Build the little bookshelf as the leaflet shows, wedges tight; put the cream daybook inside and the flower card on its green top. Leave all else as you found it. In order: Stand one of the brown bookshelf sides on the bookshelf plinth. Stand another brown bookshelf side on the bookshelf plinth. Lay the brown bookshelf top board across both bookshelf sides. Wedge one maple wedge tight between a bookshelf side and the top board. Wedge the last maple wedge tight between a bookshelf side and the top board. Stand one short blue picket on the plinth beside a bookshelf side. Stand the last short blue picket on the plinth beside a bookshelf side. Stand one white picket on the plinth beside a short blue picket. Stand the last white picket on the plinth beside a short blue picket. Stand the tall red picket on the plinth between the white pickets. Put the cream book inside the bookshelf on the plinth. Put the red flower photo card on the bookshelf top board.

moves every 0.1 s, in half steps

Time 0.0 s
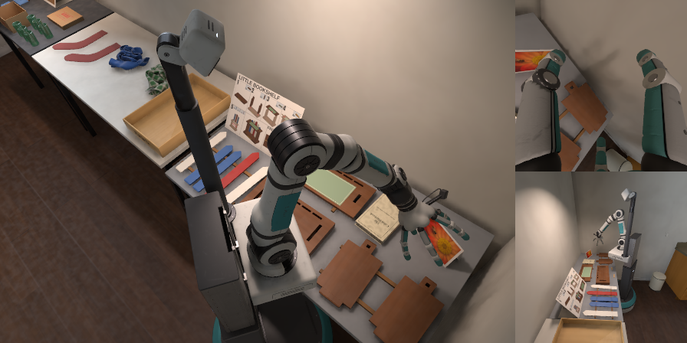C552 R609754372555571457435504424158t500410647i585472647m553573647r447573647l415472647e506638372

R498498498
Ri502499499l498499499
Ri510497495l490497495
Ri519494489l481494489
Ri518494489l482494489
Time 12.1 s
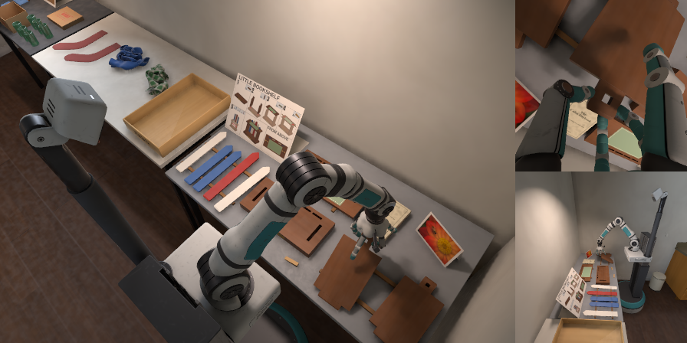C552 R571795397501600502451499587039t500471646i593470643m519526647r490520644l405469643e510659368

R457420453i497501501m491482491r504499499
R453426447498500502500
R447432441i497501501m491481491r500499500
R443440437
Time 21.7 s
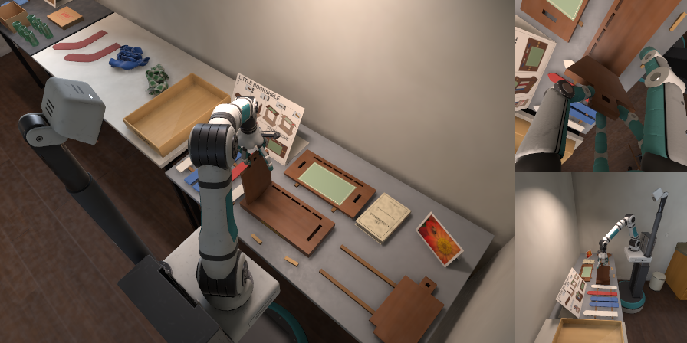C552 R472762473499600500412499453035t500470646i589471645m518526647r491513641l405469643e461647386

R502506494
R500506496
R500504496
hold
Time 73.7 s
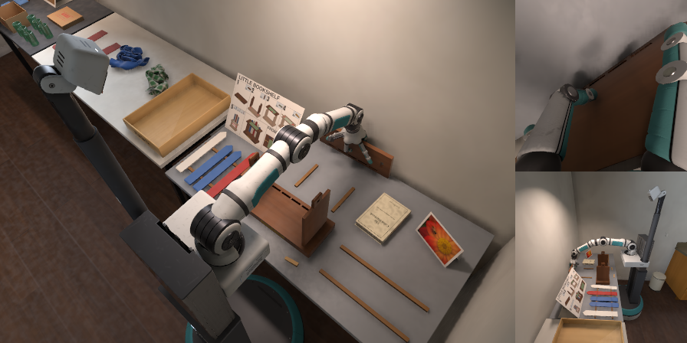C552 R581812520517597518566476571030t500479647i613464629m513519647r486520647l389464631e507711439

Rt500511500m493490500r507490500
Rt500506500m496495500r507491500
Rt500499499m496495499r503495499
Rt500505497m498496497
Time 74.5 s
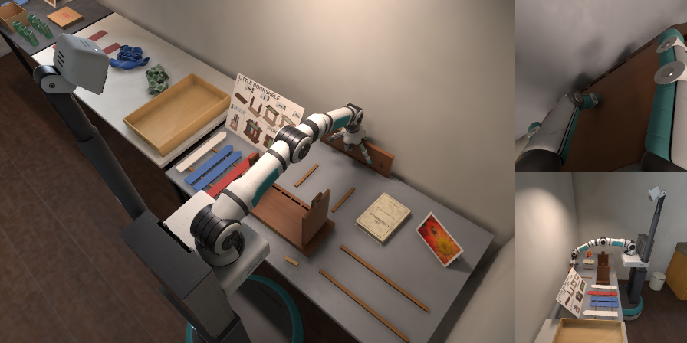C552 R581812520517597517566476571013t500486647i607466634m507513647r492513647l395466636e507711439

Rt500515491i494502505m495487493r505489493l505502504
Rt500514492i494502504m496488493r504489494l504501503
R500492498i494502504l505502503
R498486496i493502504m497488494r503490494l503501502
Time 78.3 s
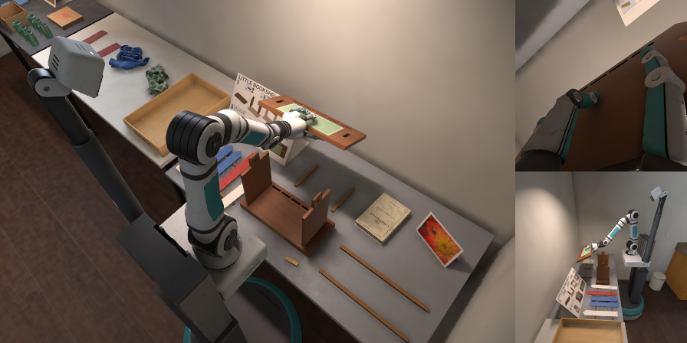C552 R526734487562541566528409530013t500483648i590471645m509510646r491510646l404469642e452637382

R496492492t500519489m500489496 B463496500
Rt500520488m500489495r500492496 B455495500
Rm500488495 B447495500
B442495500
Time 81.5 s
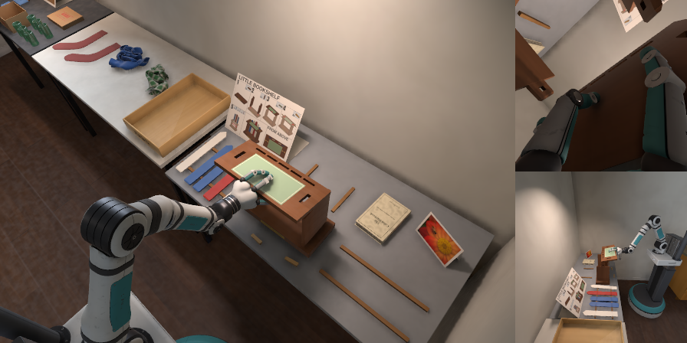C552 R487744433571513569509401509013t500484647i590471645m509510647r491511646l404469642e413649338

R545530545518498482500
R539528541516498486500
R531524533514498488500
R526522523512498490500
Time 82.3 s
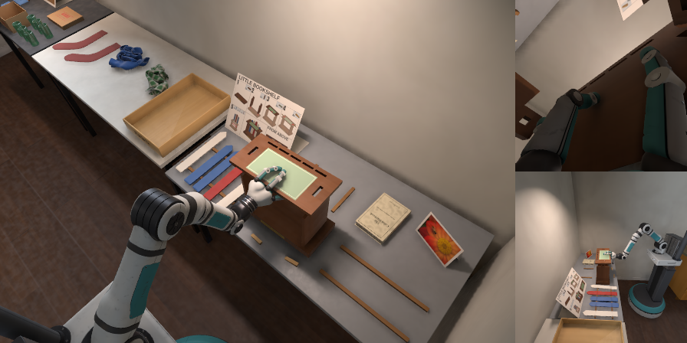C552 R497754444570494571496400495013t500484647i590471645m509510647r491511646l404469642e426669356

Rm499489495r499492497
hold
R500496496
hold
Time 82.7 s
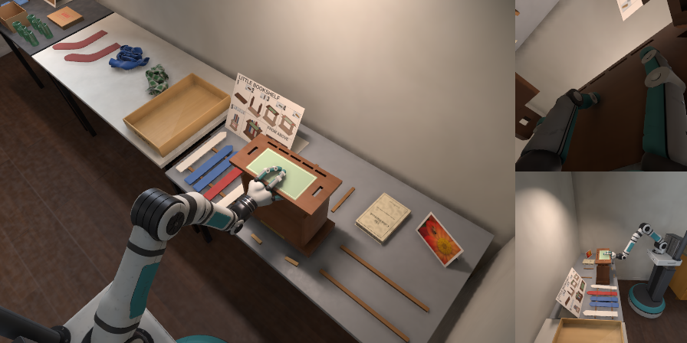C552 R497754444570494571496400495013t500484647i590471645m509511647r491511646l404469642e426669356

hold
R500498498
R500502498502500498500
R502504498504500498500
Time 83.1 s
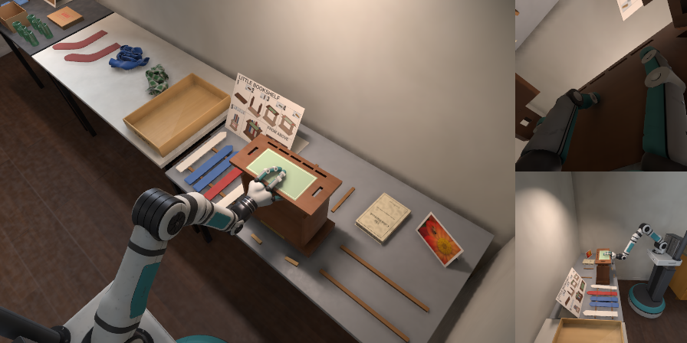C552 R497755444570493571496400494013t500484647i590471645m509511647r491511646l404469642e427670356

R502508498506500498500
R500508498
R500508498
R500508496
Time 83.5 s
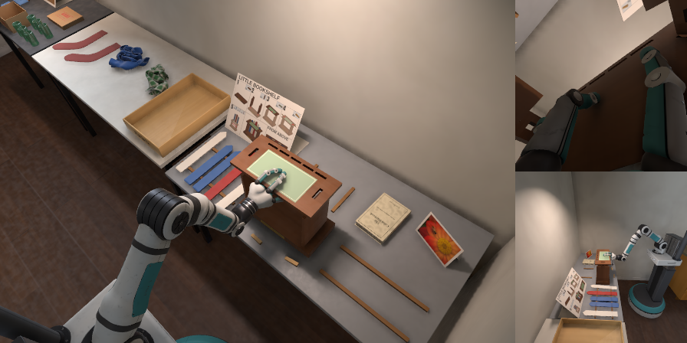C552 R497758444570491571495400492013t500484647i590471645m509511647r491511646l404469642e428673358

R500508496
R500504496
R500502498
hold
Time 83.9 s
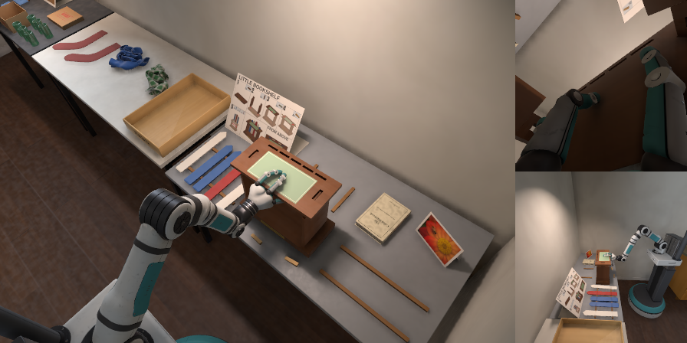C552 R497760444570491571495400492013t500484647i590471645m509511647r491511646l404469642e428675359

hold
R500494496
hold
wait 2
R500498498
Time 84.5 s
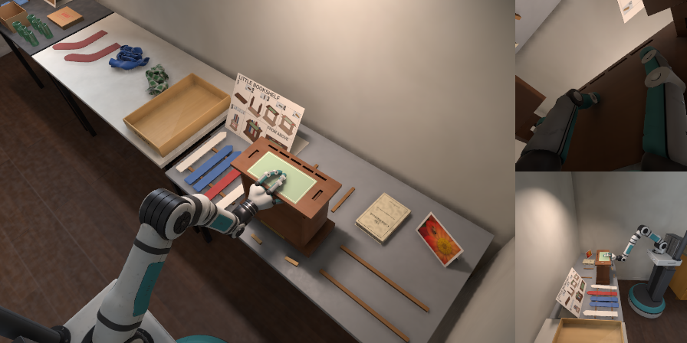C552 R497760444570491571495400492013t500484647i590471645m509511647r491511646l404469642e428675359

R500504498m499490495r500493497
R500510496502500498500
R500514496
R500518496
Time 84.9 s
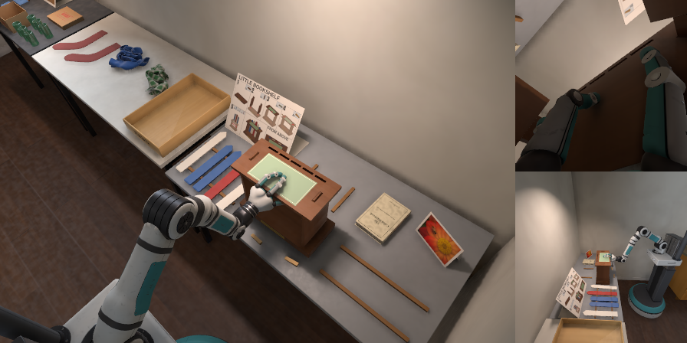C552 R497763444570490571495400492013t500485647i590471645m509511647r491511646l404469642e429677361

R500518498r500492497
R500516498
R500516496
R500512496
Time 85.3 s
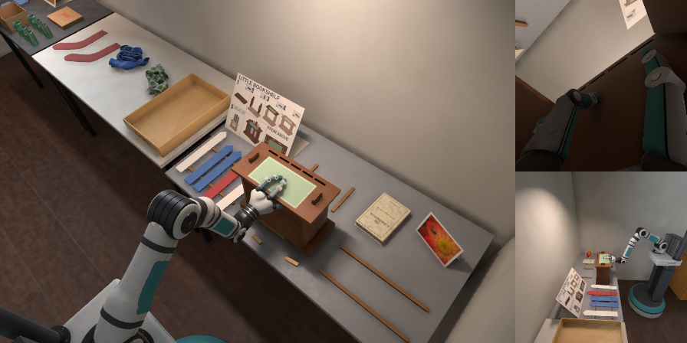C552 R497768444570490571495400492013t500485647i590471645m509511647r491511646l404469642e430681362

R500508498
R500504498
R500500498
hold
hold
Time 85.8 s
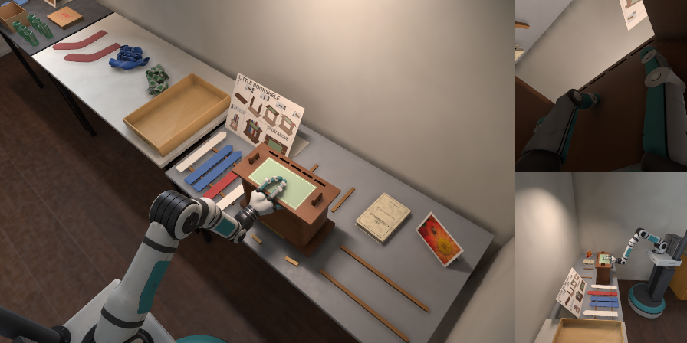C552 R497770444570490571494401491013t500485647i590471645m509511647r491512646l404469642e431683363

R500500496t500511494m499495498r500496498
Rt500499500m500499500r500499500
Rm501500500r499500500
Rt500499500m501500500r499500500
Rm501501500r499501500
Rt500499499m501501499
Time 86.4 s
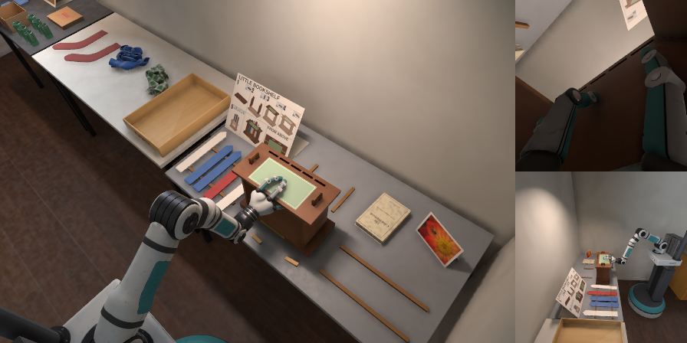C552 R497770444570490571494401491017t500482647i590471645m509513647r490513647l404469642e431683363

Rt500495499i502500499m504504499r496504499l499500499
Rt500492499i511496494m507508499r494507499l491497494
Rt500490500i516495491m508510499r493510499l487496491
Rt500494500m505507500r496507500l487496490
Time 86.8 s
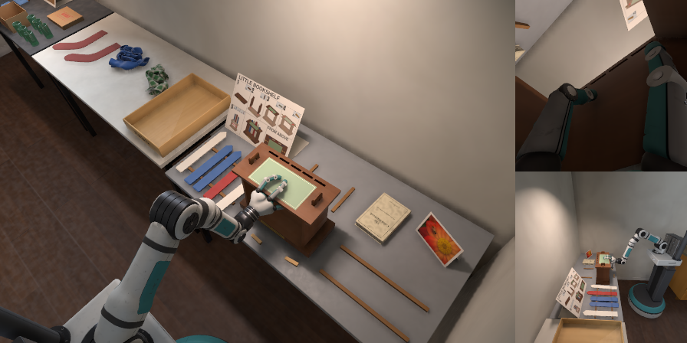C552 R497770444570490571494401491032t500475646i599468640m515519646r485519646l397467638e431683363

Ri512496491m502504501r498504501l492497493
Ri508497493m500501501l494498494
Ri507498494l496499496
Rl496499496
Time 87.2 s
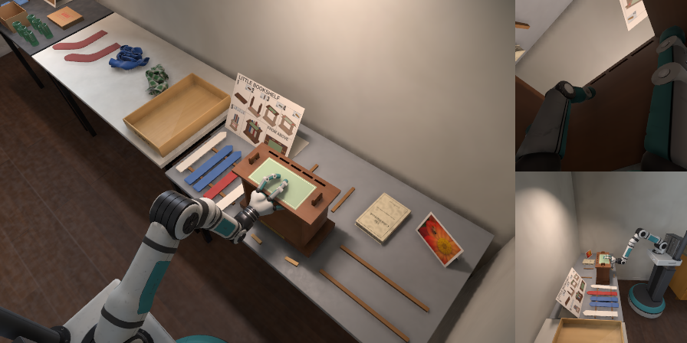C552 R497770444570490571494401491040t500472646i611464631m517523647r483523647l391465633e431683363

Rl498499498
R500496496498498500500
R498496494494496504500
R494494490490496508500l496499496
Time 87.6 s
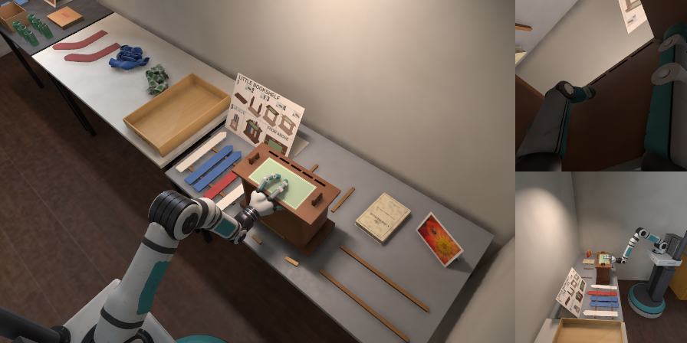C552 R497770444569494572497400495040t500472646i613464629m517523647r483523647l392465634e431682362

R490494486484496512500
R486494482478498518500
R480494476476498524500l494498494
R473494467473498525500i499500501l495499496
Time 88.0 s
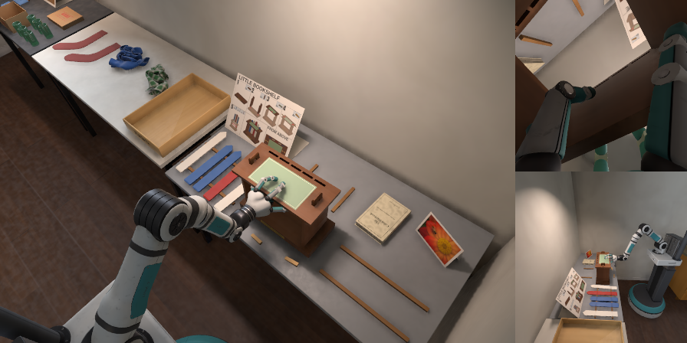C552 R493770439567515573511401511040t500472646i613464629m517523647r483523647l391464633e428671356

R463494455474500523500l495499495
R453494445476500522500i500500499l495499496
R445490439478500520500l498499498
R441482433482500516500
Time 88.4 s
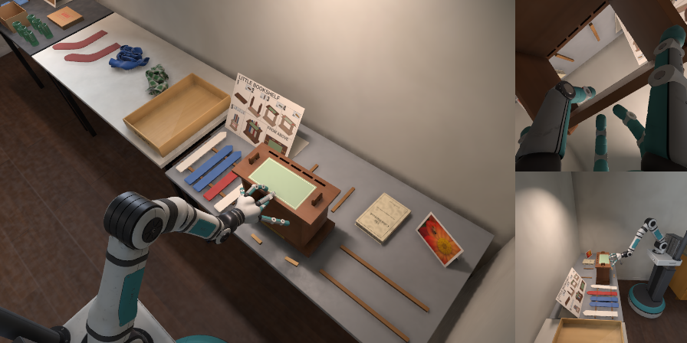C552 R482769427562538568525407528040t500472646i610464632m517523647r483523647l386463628e419657345

R443472433488500512500i504499496l501500501
R449468441i504499496
R461470455498500504500
R475478469
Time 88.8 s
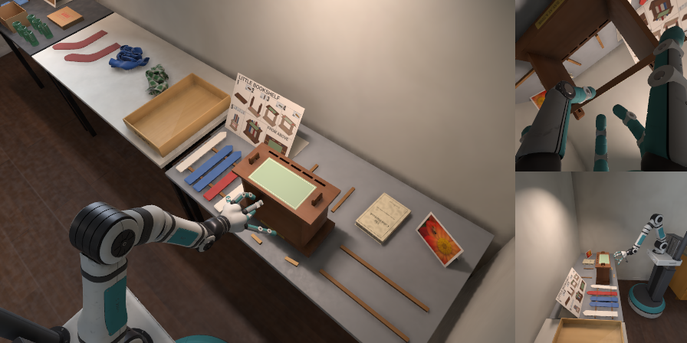C552 R472763416560544567530410532040t500472646i610465632m517523647r483523647l387463629e411646333

R488486482
hold
hold
hold
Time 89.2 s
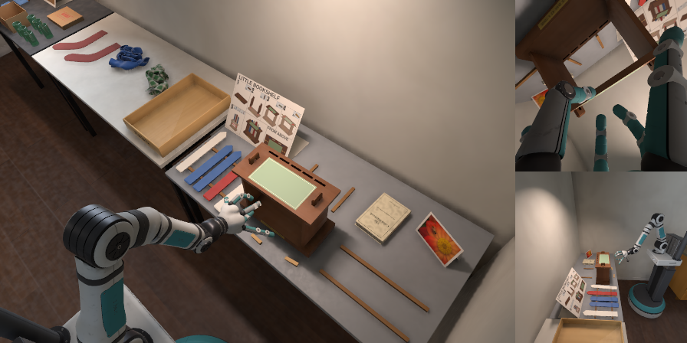C552 R471762415560544566530410532040t500472646i610465632m517523647r483523647l387463629e409645331

hold
Rt500497502i502499498m502502501r499502501l501500501
Rt500482505i496501503m510514505r490514505l507502506
Rt500463505i486504509m523532505r477532505l517506512
Rt500448500i479507512m529540500r469542500l523508515
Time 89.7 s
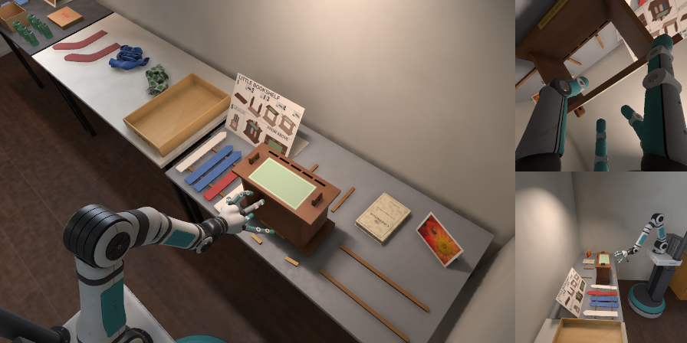C552 R471762415561544566530410532089t500446652i600468640m531542652r469543653l398467638e409645331

Rt500458496i482506509m527538495r473537495l520507511
Rt500475495m517524494
Rt500487496l506502503
hold
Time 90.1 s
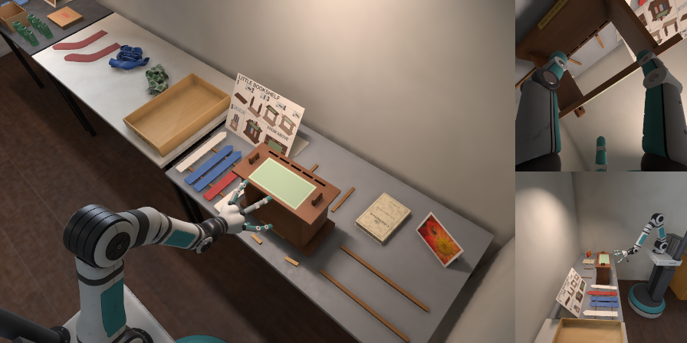C552 R471762415561544566530410532158t500411647i585472647m552572647r448572647l414472646e409645331

hold
Rt500499500
R500496496t500501500
R500492496
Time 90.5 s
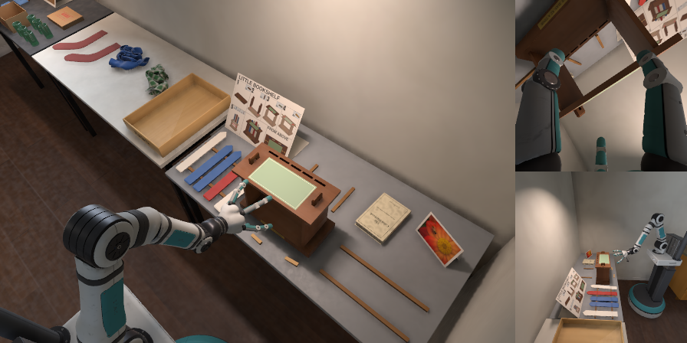C552 R471762415560544566530410532158t500409646i585472647m553573647r447572647l414472647e409645331

R500482496
R500472498
R500458498
R500446496
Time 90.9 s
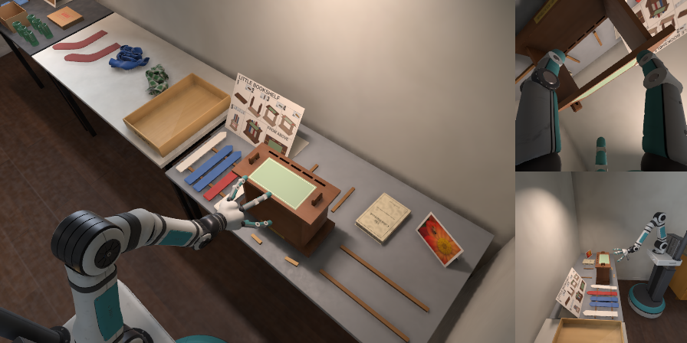C552 R471755415561544567530410532158t500410646i585472647m553573647r447572647l414472647e406642326

R500438496500502498500
R500436496
R500440498500500500500
R500448498
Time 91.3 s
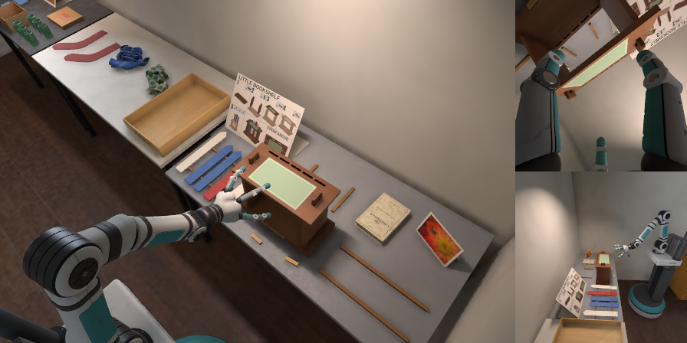C552 R471742415561544566529410532158t500410646i585472647m553573647r447572647l414472647e400638316

R500460498
R500472498
R502484498
hold
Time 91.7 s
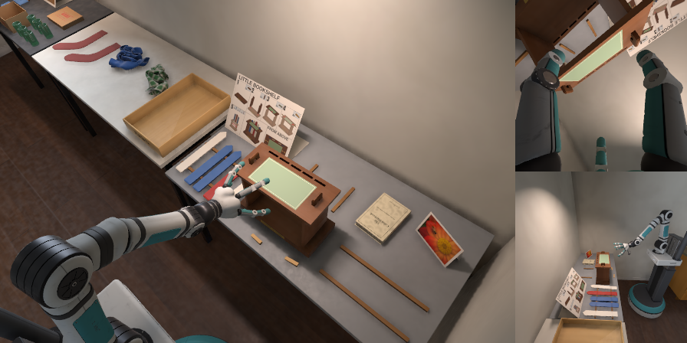C552 R471737415561544566529410532158t500410646i585472647m553573647r447572647l414472647e397637311

hold
R500498496
R500498496
R500494496t500504500i497501500m498497500r502497500l503501500
R500488496t500508500i493502500m496494500r504495500l507502500
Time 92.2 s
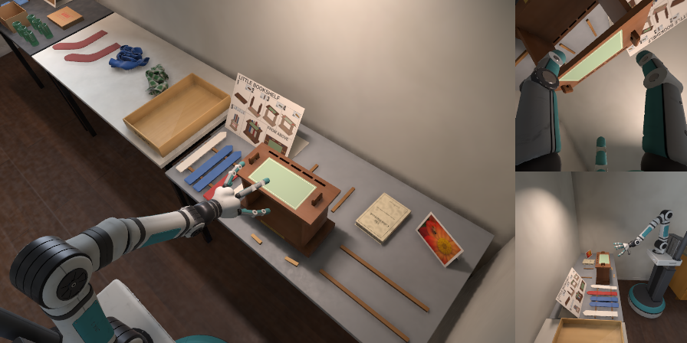C552 R471737415561544566530410532158t500412647i583473647m551571647r449571647l416473647e397637311

R500486498t500510500i491503500m494492500r506492500l509503500
R502490498t500510500i490503500m494492500r506492500l510503500
Rt500509500i490503500m494492500r506491500l510503500
Rt500507500i490503500m494491500r506491500l510503500
